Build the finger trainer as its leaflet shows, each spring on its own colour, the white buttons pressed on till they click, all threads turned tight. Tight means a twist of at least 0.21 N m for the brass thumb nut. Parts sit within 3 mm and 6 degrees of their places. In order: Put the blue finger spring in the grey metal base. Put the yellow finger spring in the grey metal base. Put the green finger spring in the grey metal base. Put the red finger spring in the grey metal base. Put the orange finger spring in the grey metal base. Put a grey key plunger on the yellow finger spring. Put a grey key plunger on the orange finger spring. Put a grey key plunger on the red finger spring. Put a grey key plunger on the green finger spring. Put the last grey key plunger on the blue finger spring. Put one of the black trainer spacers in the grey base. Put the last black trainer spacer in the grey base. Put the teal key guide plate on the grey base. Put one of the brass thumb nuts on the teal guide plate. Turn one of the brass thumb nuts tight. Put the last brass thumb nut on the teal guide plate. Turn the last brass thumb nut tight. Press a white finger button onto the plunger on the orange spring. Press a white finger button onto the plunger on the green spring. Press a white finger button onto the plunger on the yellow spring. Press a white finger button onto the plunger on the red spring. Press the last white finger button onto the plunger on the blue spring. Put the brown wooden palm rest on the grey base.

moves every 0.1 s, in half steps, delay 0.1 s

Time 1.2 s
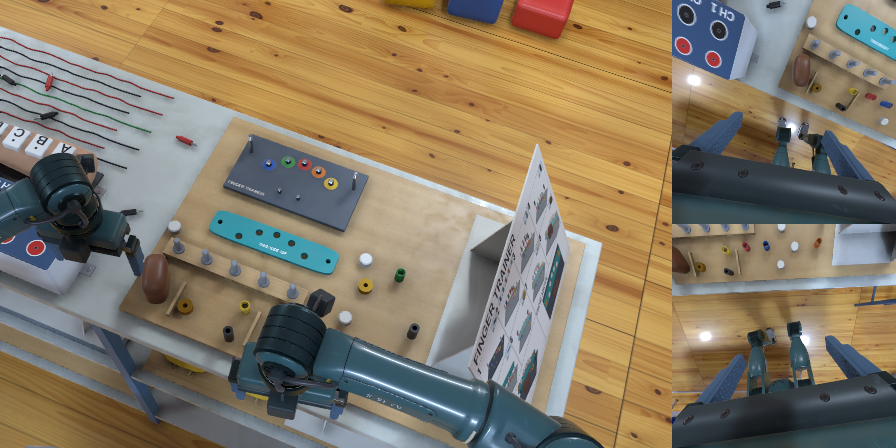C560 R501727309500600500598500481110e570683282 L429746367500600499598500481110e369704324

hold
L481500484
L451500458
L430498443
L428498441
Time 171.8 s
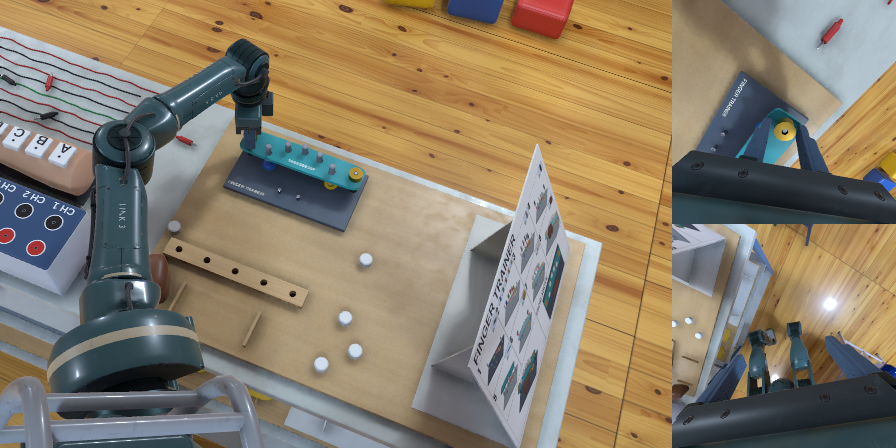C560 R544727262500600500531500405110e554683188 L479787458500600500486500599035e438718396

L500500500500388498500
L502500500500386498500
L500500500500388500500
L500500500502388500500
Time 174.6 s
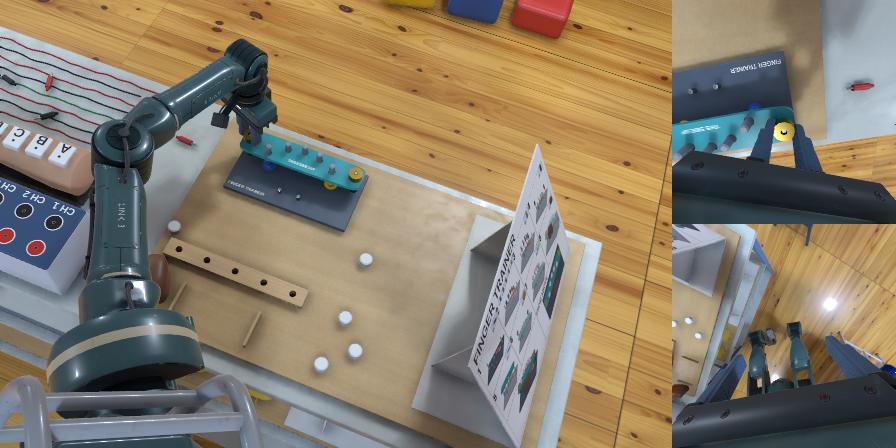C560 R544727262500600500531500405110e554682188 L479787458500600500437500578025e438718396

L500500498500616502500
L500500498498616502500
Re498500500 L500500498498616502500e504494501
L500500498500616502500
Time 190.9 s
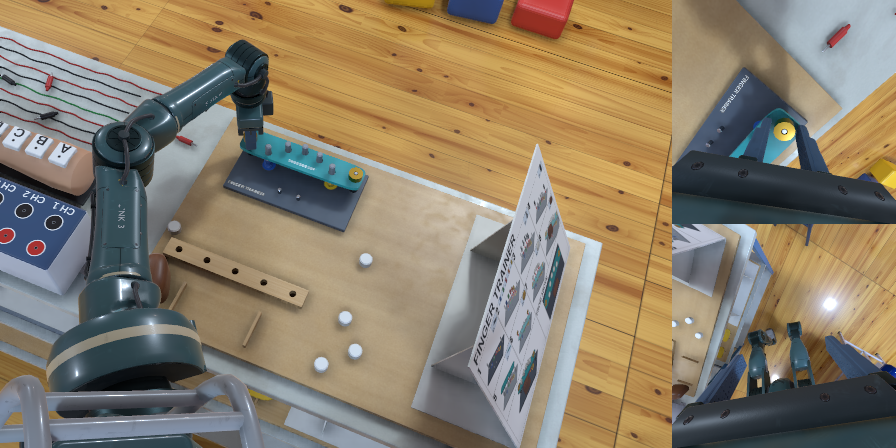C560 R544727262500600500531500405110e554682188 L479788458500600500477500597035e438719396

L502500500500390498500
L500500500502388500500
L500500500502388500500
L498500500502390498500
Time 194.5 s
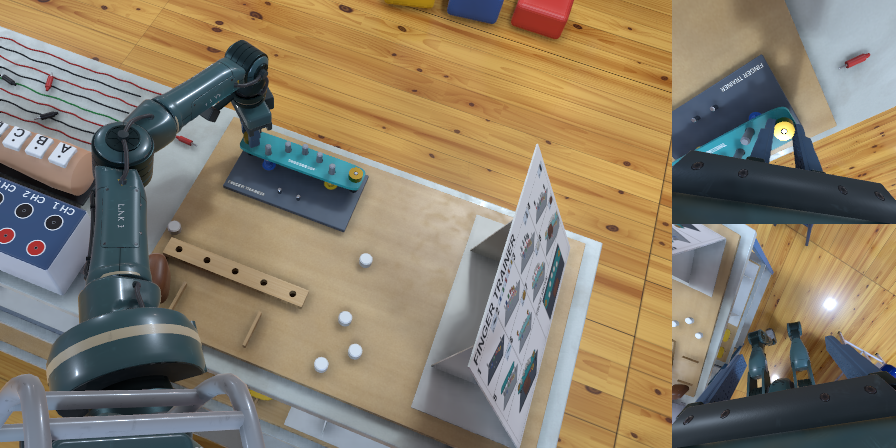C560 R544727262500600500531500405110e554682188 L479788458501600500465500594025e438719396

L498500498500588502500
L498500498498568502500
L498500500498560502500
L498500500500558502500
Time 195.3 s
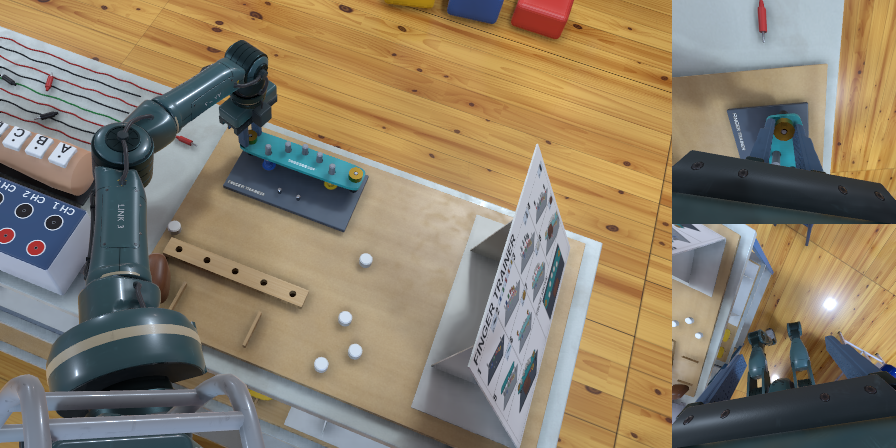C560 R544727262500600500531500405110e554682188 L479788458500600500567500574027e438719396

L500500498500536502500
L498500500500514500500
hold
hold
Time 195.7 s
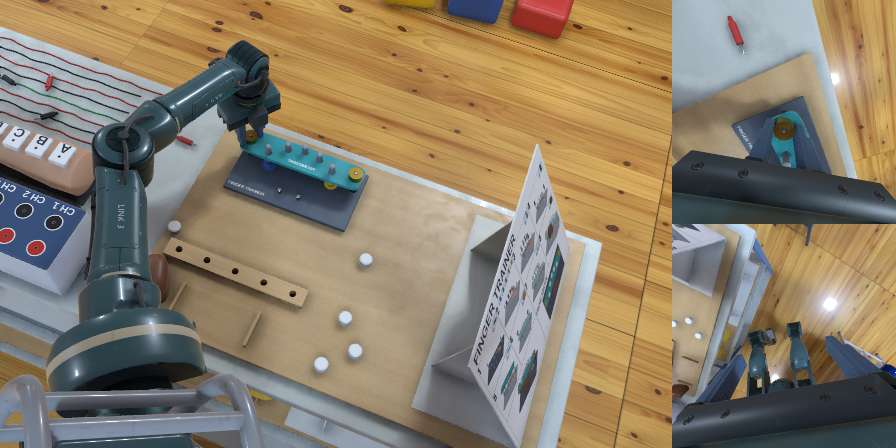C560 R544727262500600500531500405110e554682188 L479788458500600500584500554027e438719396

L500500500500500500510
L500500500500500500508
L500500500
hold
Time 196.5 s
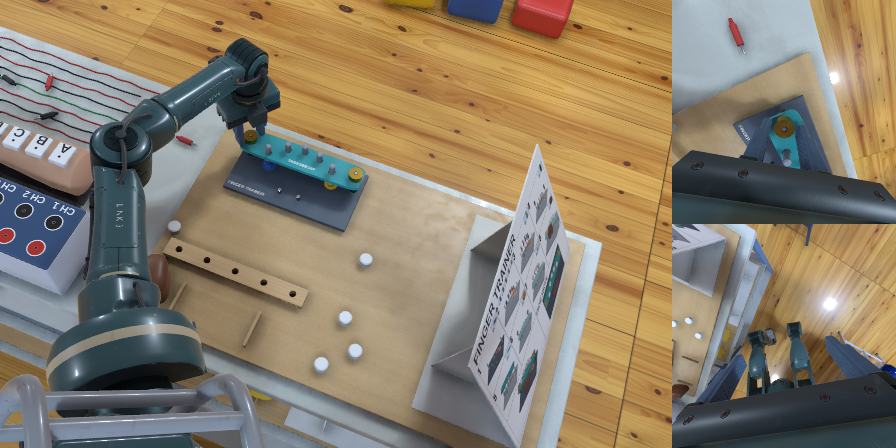C560 R544727262500600500531500405110e554682188 L479785458500600500585500553035e438719396

L519434465
L533464439
L545502417
L547520408498500500500
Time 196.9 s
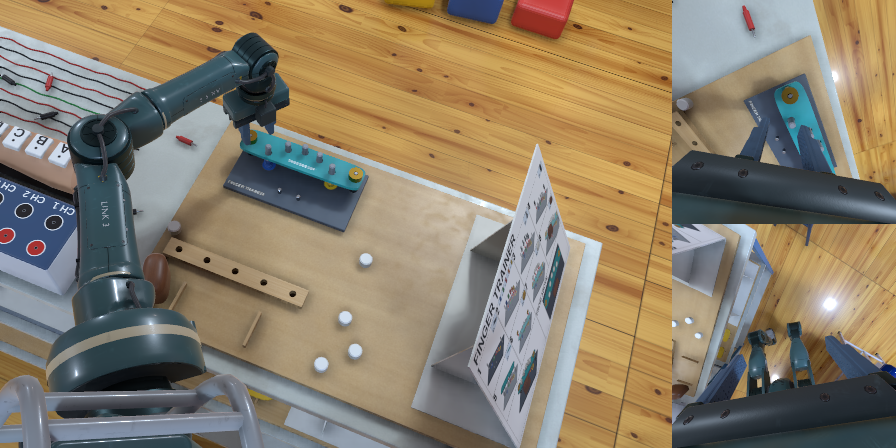C560 R544727262500600500531500405110e554682188 L484776448500600500585500553040e432713395

L548522406
L550524404
L552524406
L550522406498500498500
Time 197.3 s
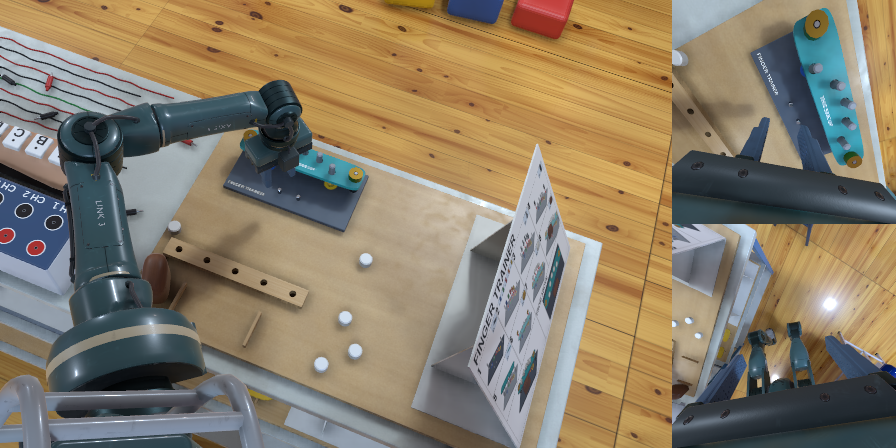C560 R544727262500600500531500405110e554682188 L495780427499600500585500553040e429711394

L549522408
L550522406
L550522406
L549522408498500500500
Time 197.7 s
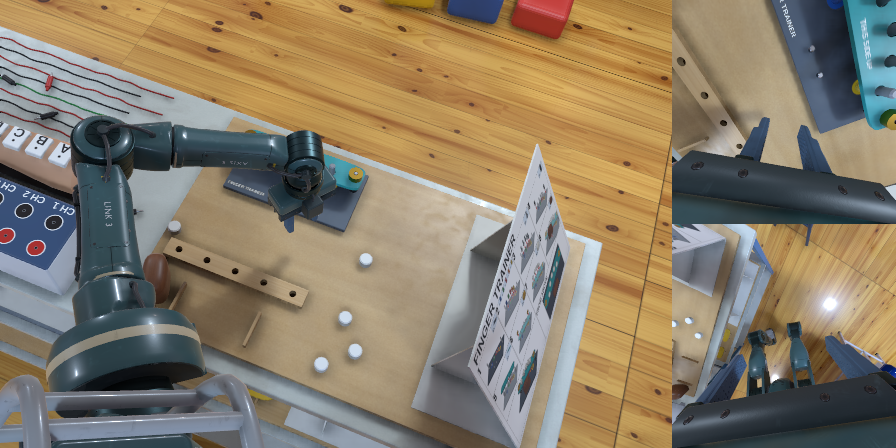C560 R544727262500600500531500405110e554682188 L506785407500600500584500553040e432714395

L549522408
L547520408
L549520408e553536502
L549522408
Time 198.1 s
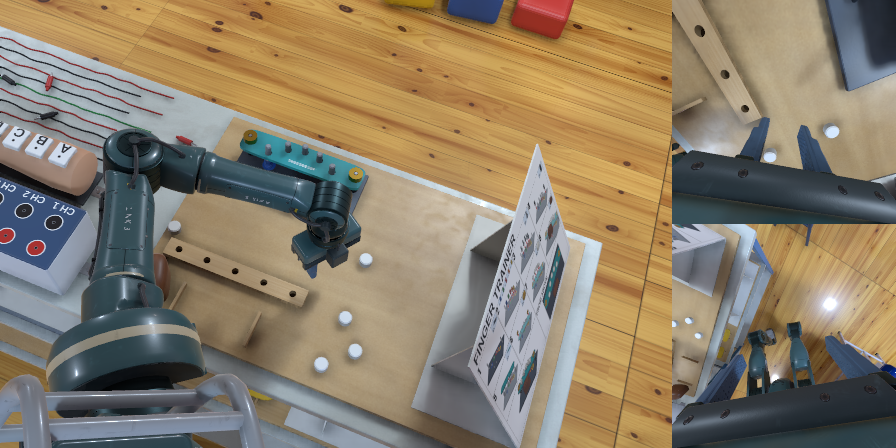C560 R544727262500600500531500405110e554682188 L517790386499600500585500553040e441723396

L546520413498500498500
L534516433
L523510458
L513504478
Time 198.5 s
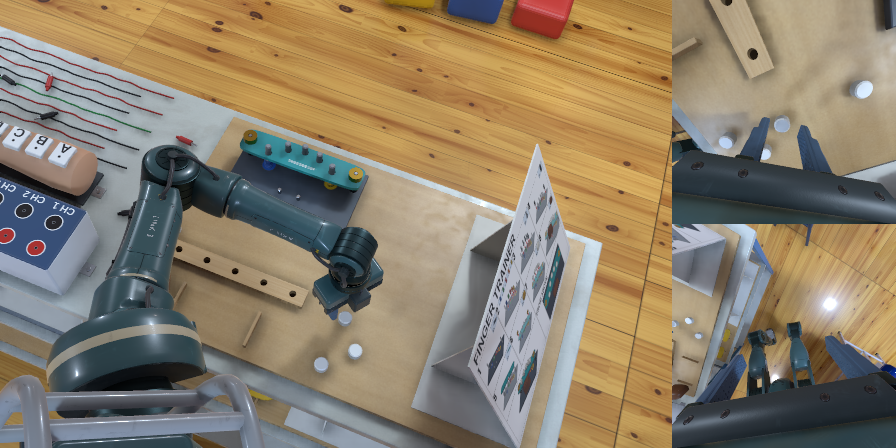C560 R544727262500600500531500405110e554682188 L525794370500600500585500553040e454731395

hold
hold
hold
L497512504
L495526505
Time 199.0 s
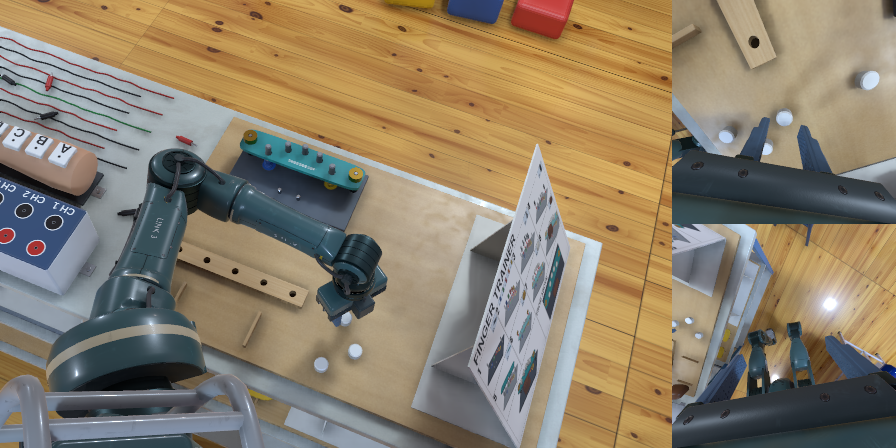C560 R544727262500600500531500405110e554682188 L526794368500600500585500553040e456732395

L495530503
L500526500
L500518500
L500510500
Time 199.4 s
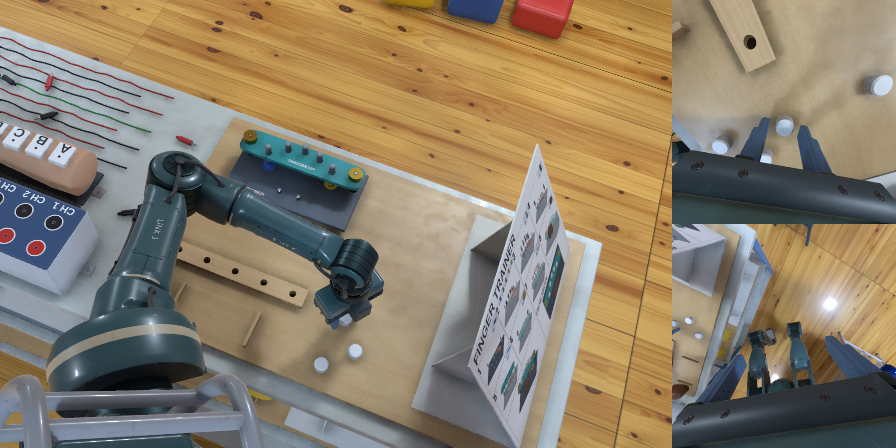C560 R544727262500600500531500405110e554682188 L526800369500600500585500553040e455734394

hold
hold
L500500498500500500460
hold
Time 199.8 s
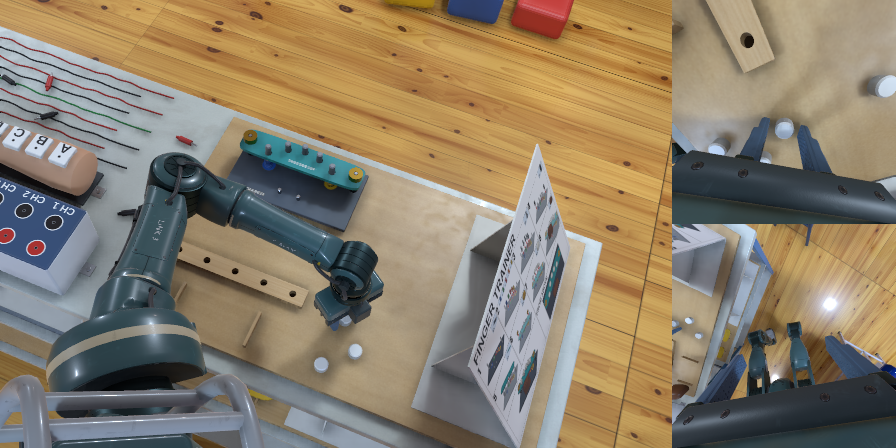C560 R544727262500600500531500405110e554682188 L526801369500600500585500553040e455734394

L500500500
hold
hold
hold
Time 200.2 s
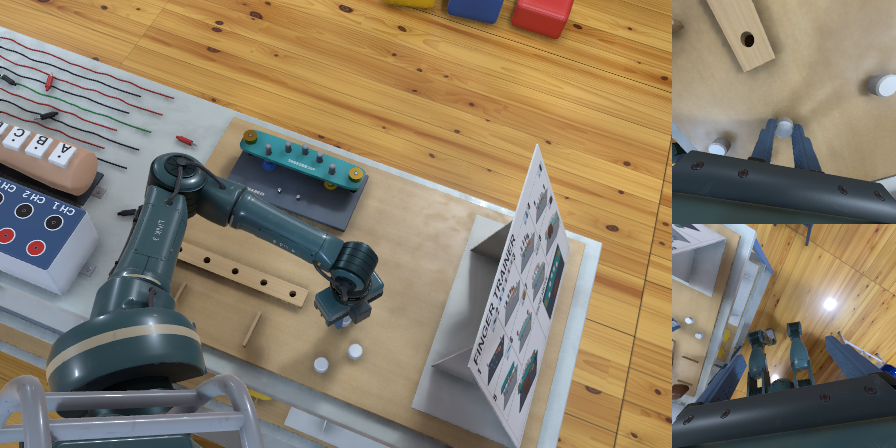C560 R544727262500600500531500405110e554682188 L526801369500600500585500553024e456734394

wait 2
L500484502
L498464510
L495448534
L492440560
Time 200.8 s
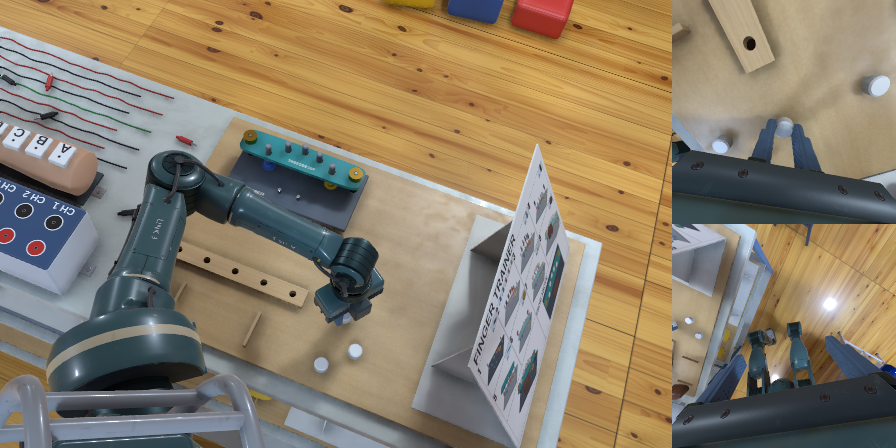C560 R544727262500600500531500405110e554682188 L526797370500600500585500553023e455733395

L488450581
L485466595502500502500
L484474599
L484478599
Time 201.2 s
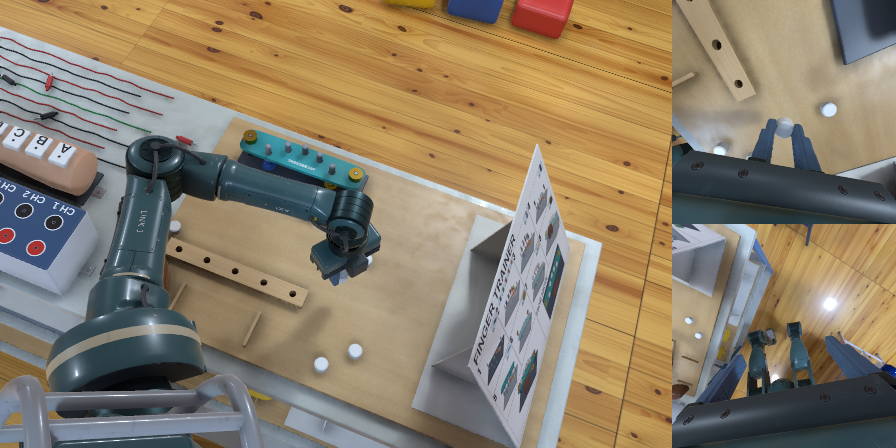C560 R544727262500600500531500405110e554682188 L523786386500600499585500553023e448726396

L484480601
L484480601
L484480601502500500500
L484478601
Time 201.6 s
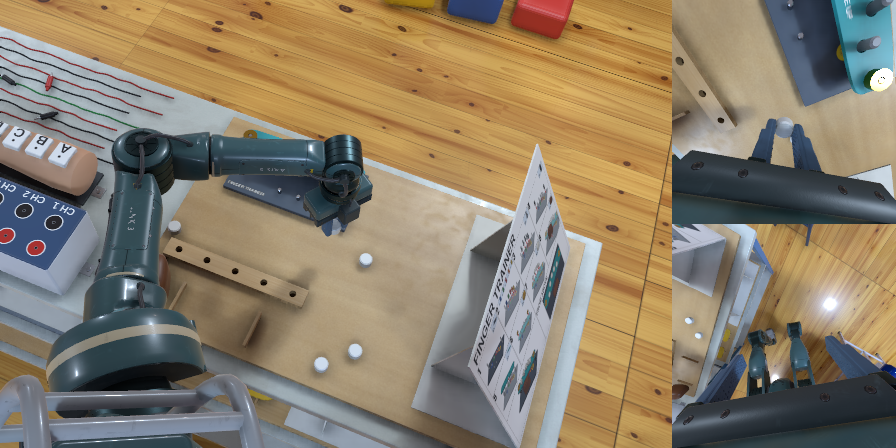C560 R544727262500600500531500405110e554682188 L519782408500600499585501553023e445722397

L484478599
L484480599
L486480601
L484482597502500502500
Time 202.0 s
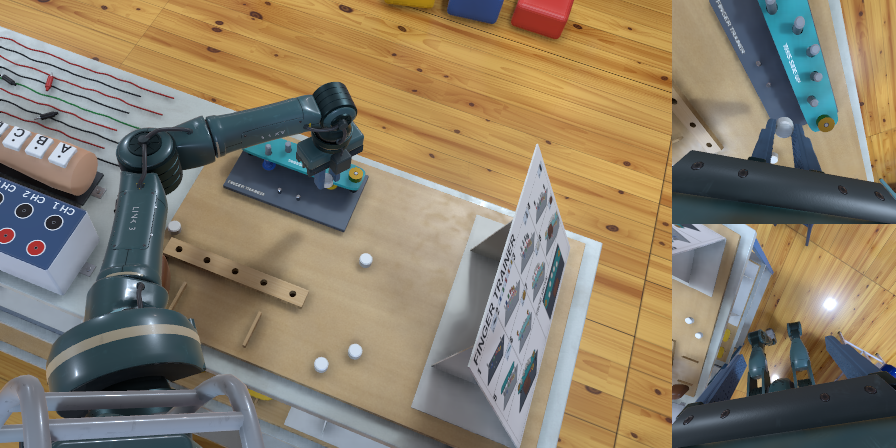C560 R544727262500600500531500405110e554682188 L516777430501600499585500553023e448722397

L488486571
L493490545
L498496522
hold
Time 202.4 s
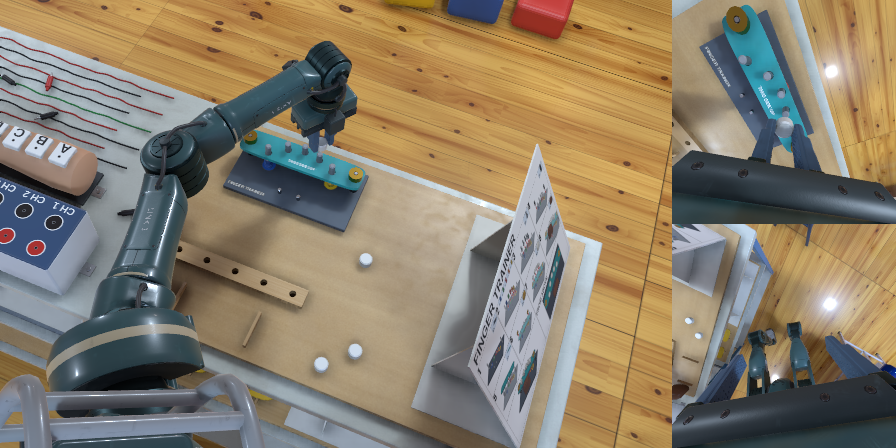C560 R544727262500600500531500405110e554682188 L513774446500600499585501553023e457723397

hold
L500500500
L500502500
L500520498
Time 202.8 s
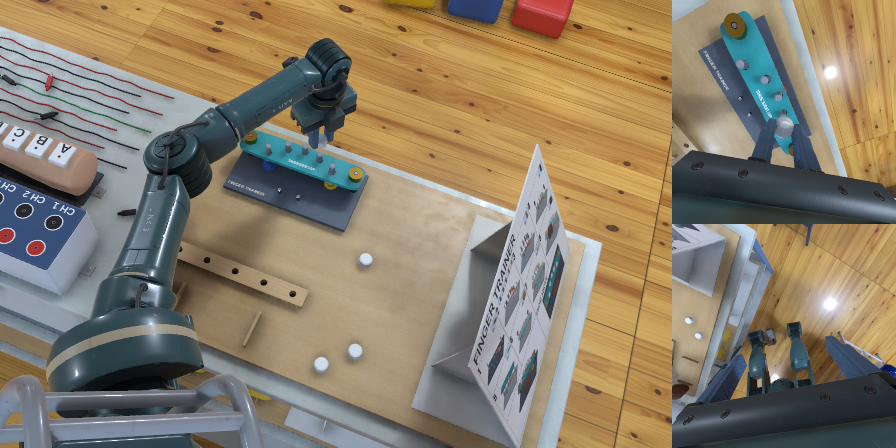C560 R544727262500600500531500405110e554682188 L513774447500600499585500553023e458723396

L499538494
L499536494
L498524498
L500520500
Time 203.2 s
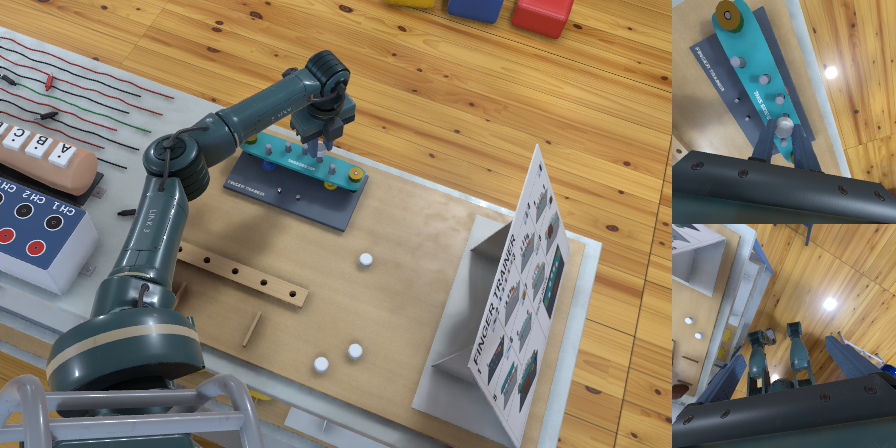C560 R544727262500600500531500405110e554682188 L513780446500600499585501553023e457725396

L500520500
L500518500
L500516500
L500514500
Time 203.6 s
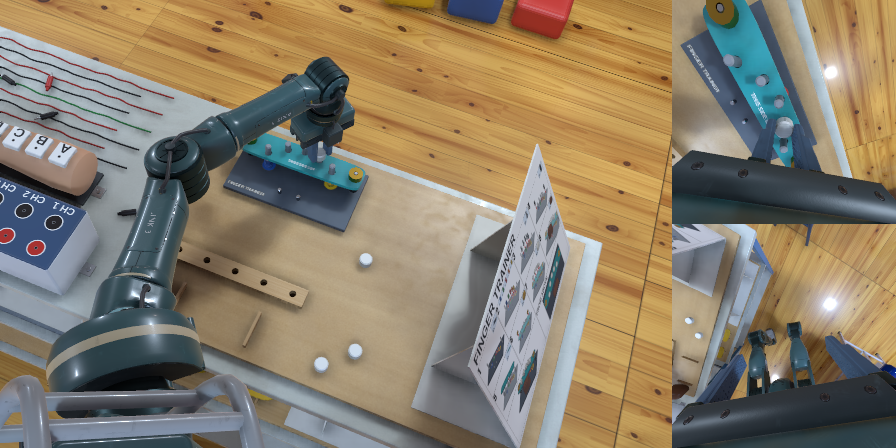C560 R544727262500600500531500405110e554682188 L513783446500600500585500553023e457726396

L500518500
hold
hold
L498508502500500502500
L498502502
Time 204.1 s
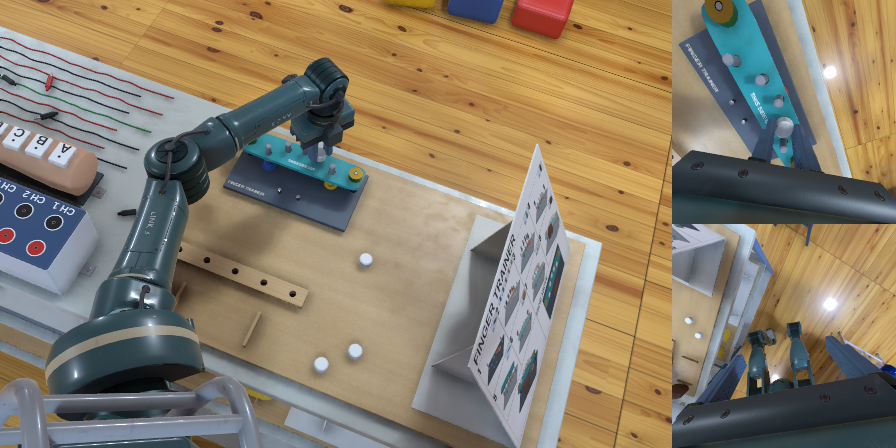C560 R544727261500600500531500405110e554682188 L513784446501600500585499553023e457726396

L498498500
L498494500
hold
hold
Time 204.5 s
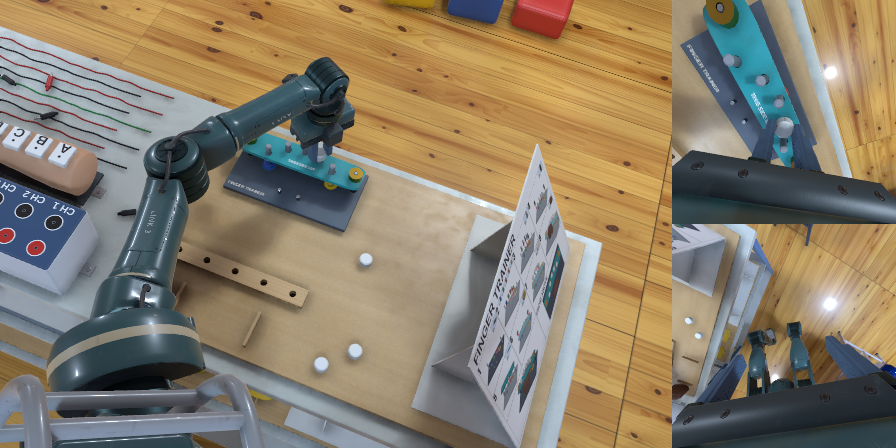C560 R544727262500600500531500405110e554682188 L513783446500600500585500553023e457726396

L498498500
L498502500500500500512
hold
hold
hold
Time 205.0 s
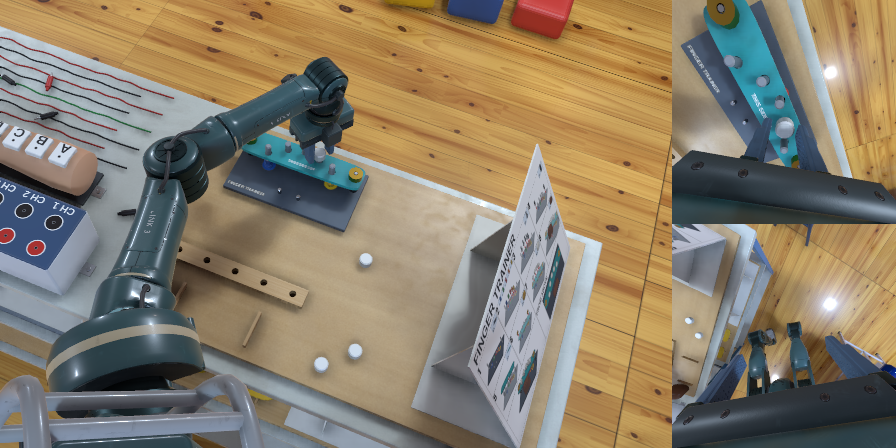C560 R544727262500600500531500405110e554682188 L513784446500600500585500553035e457726396

L502498500
L501482496
L501468486500500500505
L504472452
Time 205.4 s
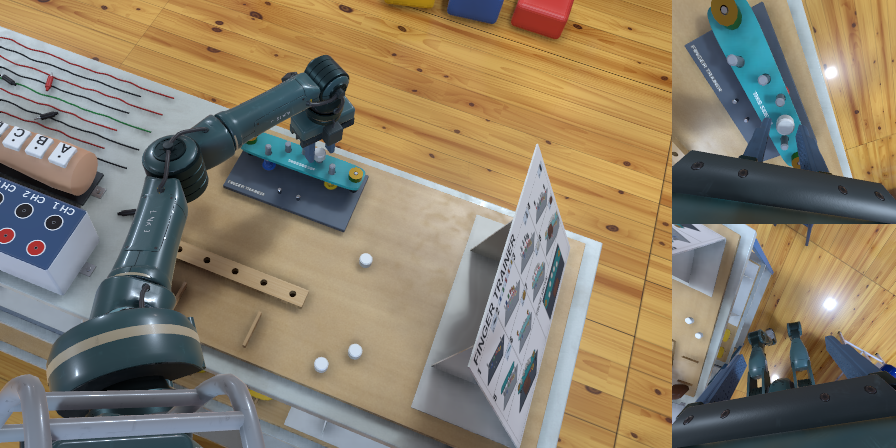C560 R544727262500600500531500405110e554682188 L513781446500600500585500553035e456725396

L505486413
L503502394
L502512390
L503516386
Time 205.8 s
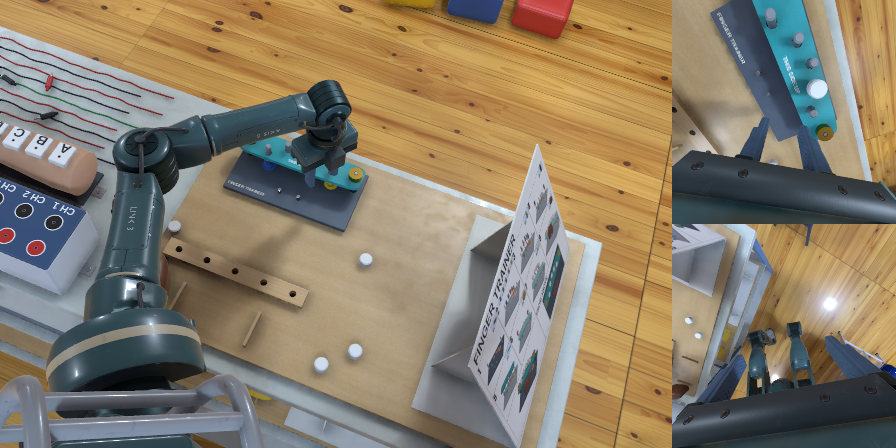C560 R544727262500600500531500405110e554682188 L514779427500600500585500553040e446722397

L504516389498500500500
L504516391
L504518389
L504516391
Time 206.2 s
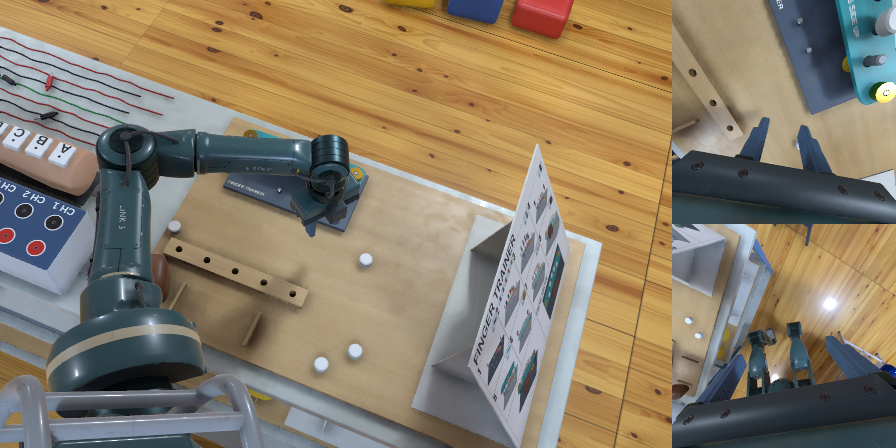C560 R544727262500600500531500405110e554682188 L514782403499600501585500553040e440720396

L504516389498500498500
L504516389e516508501
L504516391496500499500
L504514391
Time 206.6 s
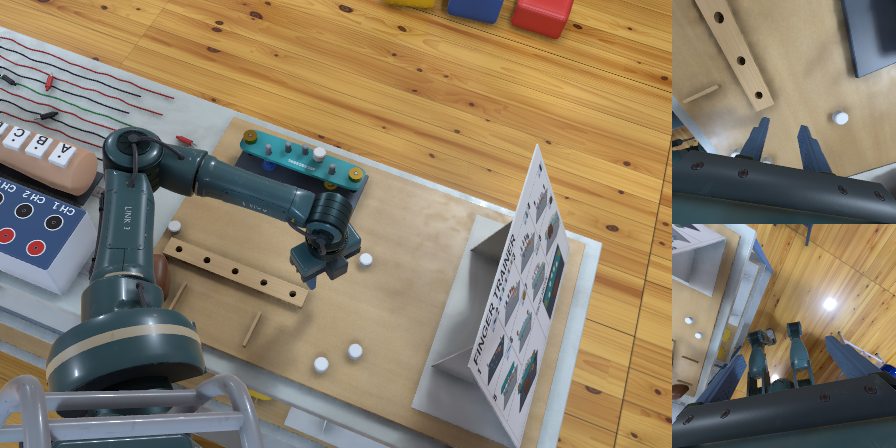C560 R544727262500600500531500405110e554682188 L515786379500600501585499553040e441722396

L502516390
L504518391
L504520399
L502524429
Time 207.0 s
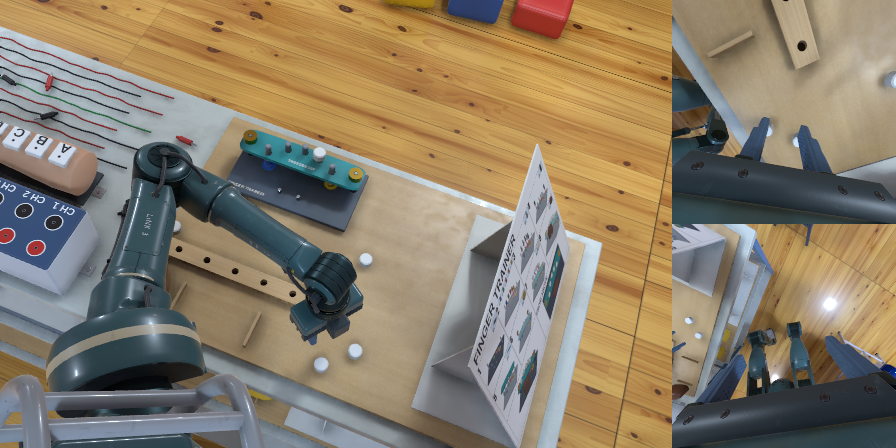C560 R544727262500600500531500405110e554682188 L516790355500600500585500553040e451729396

L501526464
L501518484498500500500
L501506496
hold
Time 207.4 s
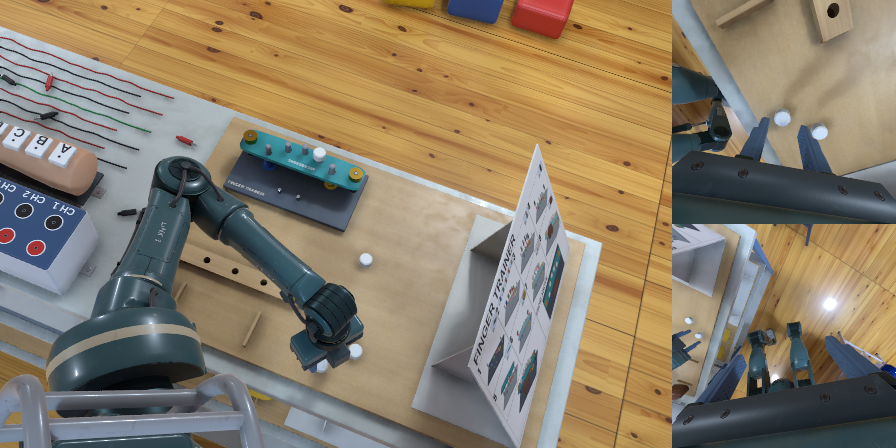C560 R544727262500600500531500405110e554682188 L516794347500600500585500553040e457736394

hold
L496514501
L494526501
L496530499
L498528500
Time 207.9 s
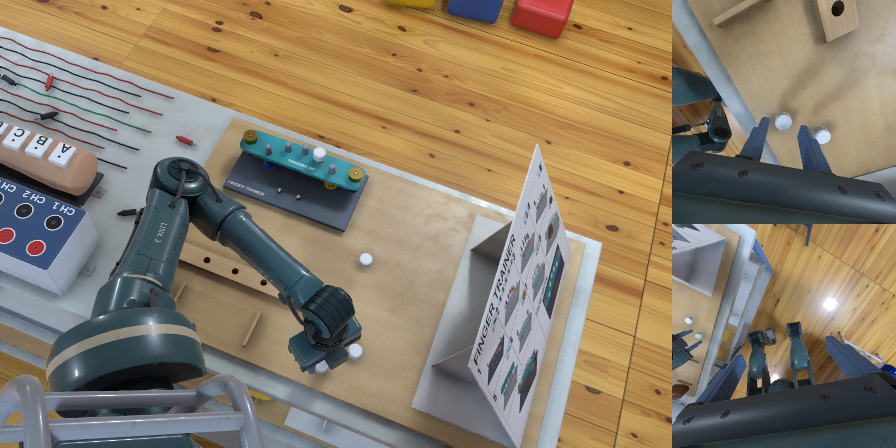C560 R544727262500600500531500405110e554682188 L515797347500600500585500553040e456736394

L500518500
L500510500
hold
hold
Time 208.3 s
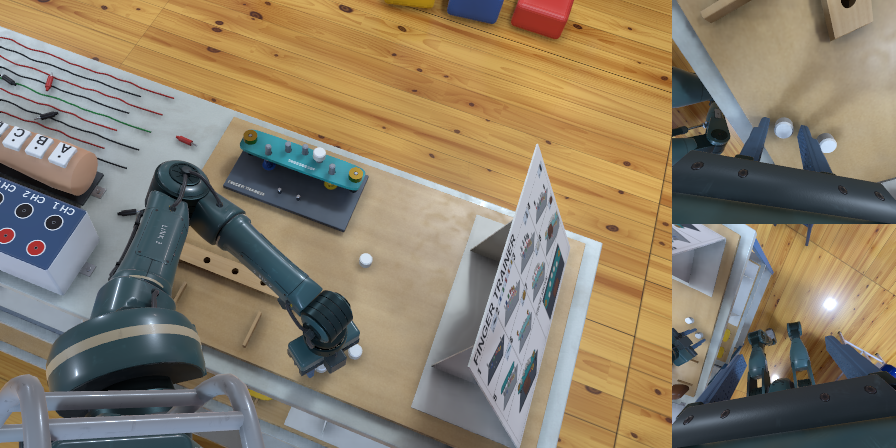C560 R544727262500600500531500405110e554682188 L515801347500600500585500553040e456738393

L500500500500500500460
hold
hold
hold
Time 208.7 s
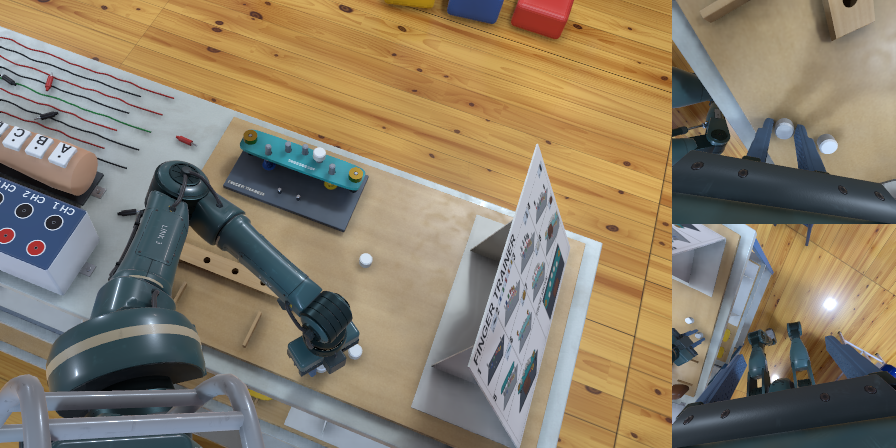C560 R544727262500600500531500405110e554682188 L515801347500600500585500553026e456738393

hold
hold
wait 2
L500482502500498500500
L498462510500496500500
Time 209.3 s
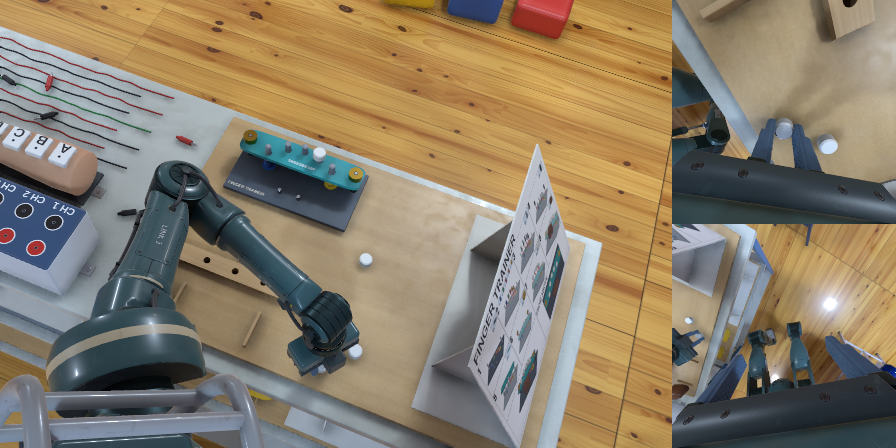C560 R544727262500600500531500405110e554682188 L515801347500600500585500553024e456738393

L494448538500492500500
L489444565500488500500
L486454587500486500500
L484472599502486502500
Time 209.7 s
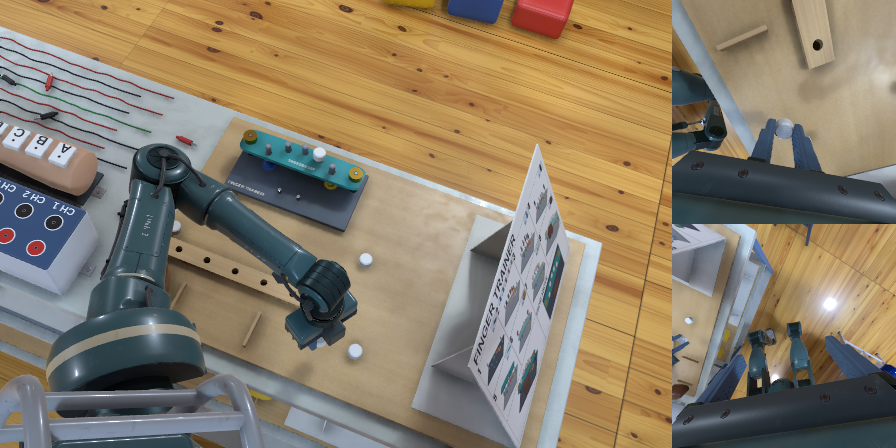C560 R544727262500600500531500405110e554682188 L514790358500600500580500559024e450730395

L483480603502486500500
L481484604502486500500
L481484604502486500500
L483486605500486500500
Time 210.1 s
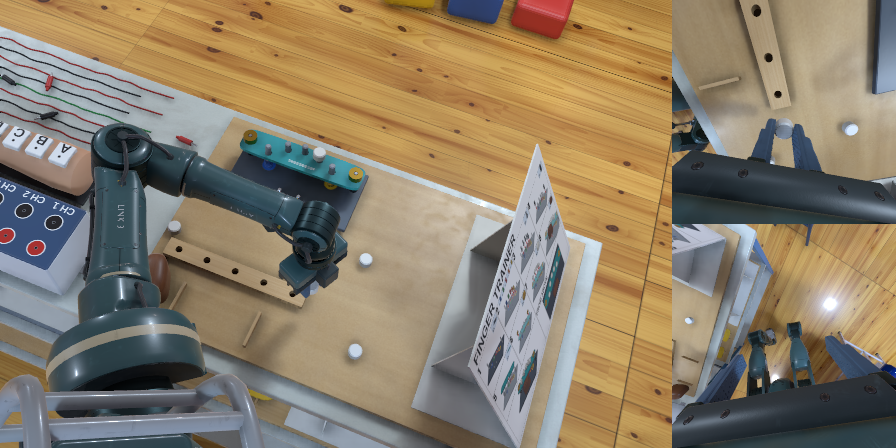C560 R544727262500600500531500405110e554682188 L510785380500600500573500568024e438719396

L481486604500486500500
L481484604502486500500
L483484605502486500500
L483484607502486500500
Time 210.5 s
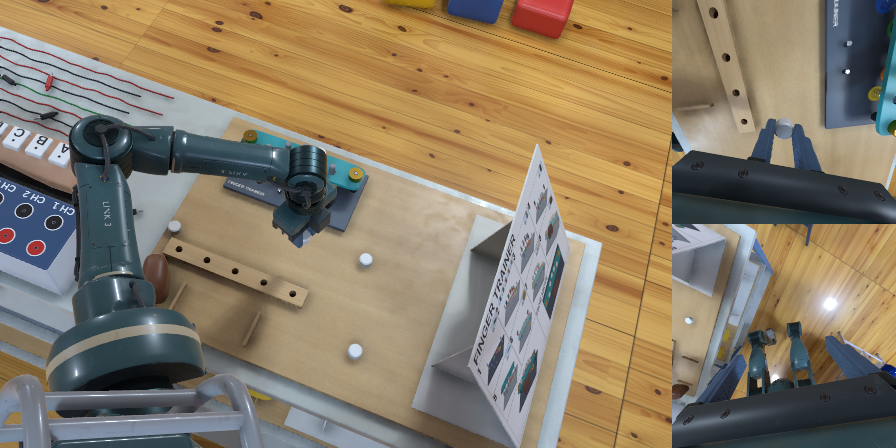C560 R544727262500600500531500405110e554682188 L505782403500600500566500575024e432714395

L481484604502486500500
L481484606502486500500
L483484605502486502500
L483484605502486500500
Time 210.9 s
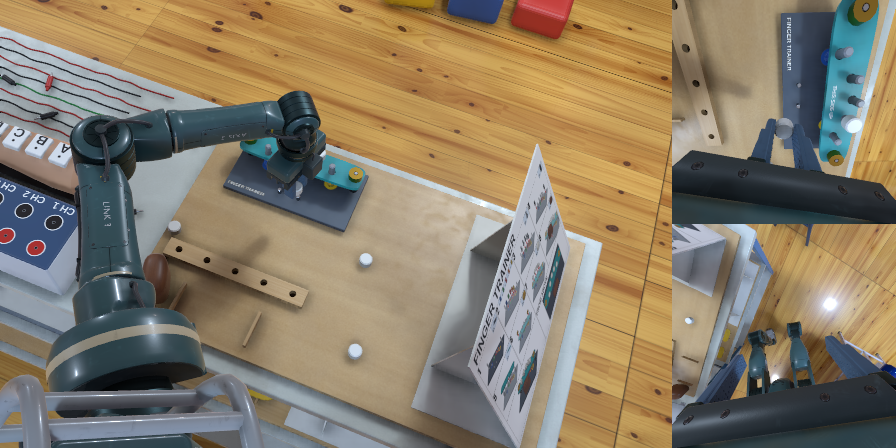C560 R544727262500600500531500405110e554682188 L501778426500600500557500582024e432714395

L483484605502486500500
L484486599502486500500
L489490575502490500500e546514505
L492492549502494500500
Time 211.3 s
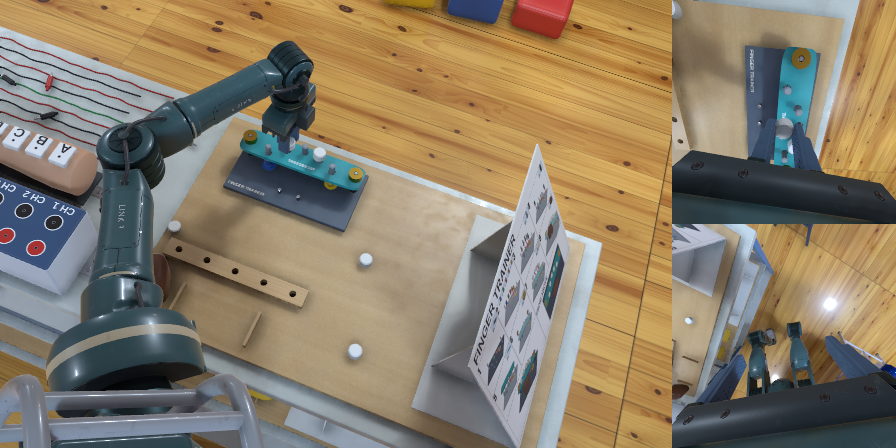C560 R544727262500600500531500405110e554682188 L498775448501600499548501588024e441720396

L497494524
hold
hold
L500500500
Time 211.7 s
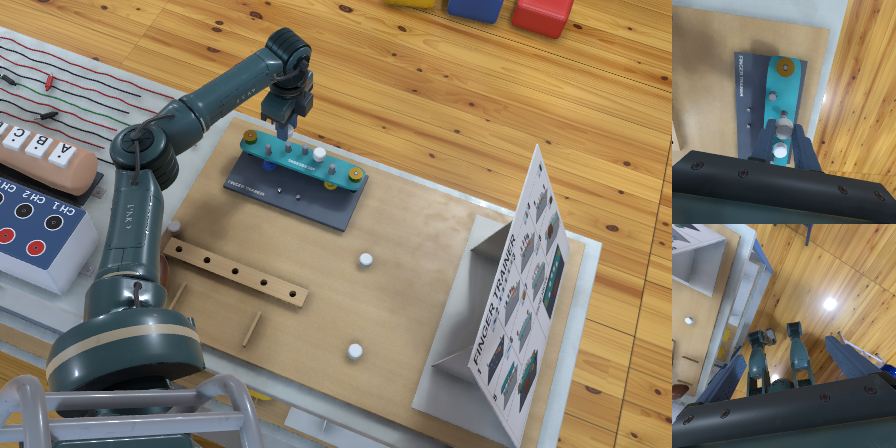C560 R544727262500600500531500405110e554682188 L497774453500600500547500588024e446720397

L500504500
L502520498
L505536497
L503536496
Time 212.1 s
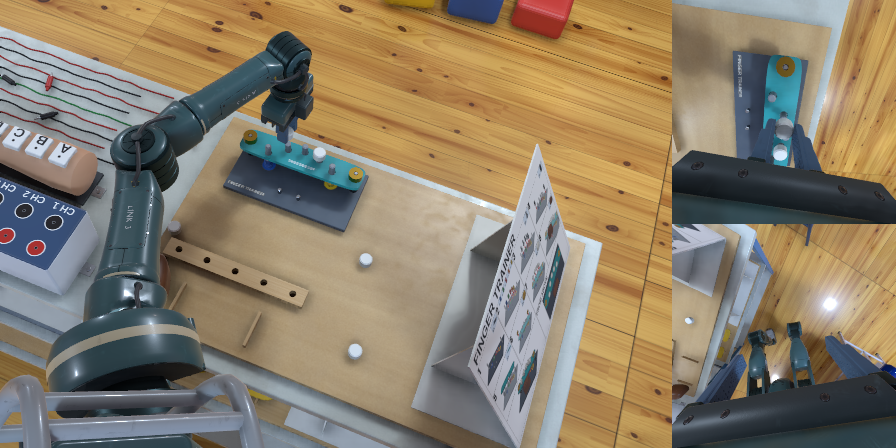C560 R544727262500600500531500405110e554682188 L497777452500600500547500588024e446721397

L500524498
L500520500
L500520500
L500518500
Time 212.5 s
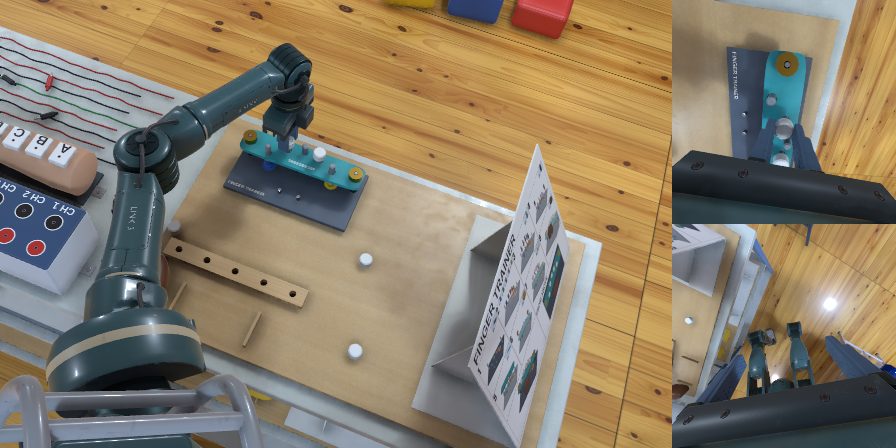C560 R544727262500600500531500405110e554682188 L498783452501600500547500588024e446722397

L500514500
L498514500500500502500
L498516500
hold
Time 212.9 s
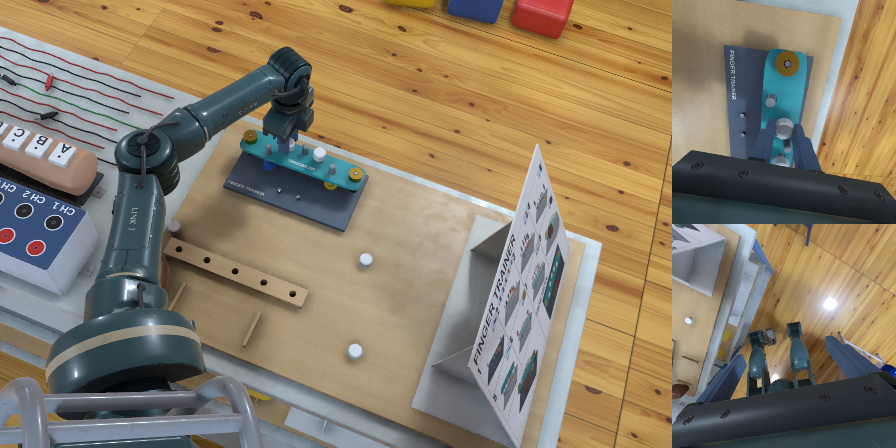C560 R544727261500600500531500405110e554682188 L498784452501600500547499589024e447723397

hold
L498508500
L498502500
L498498500
L498494500
hold
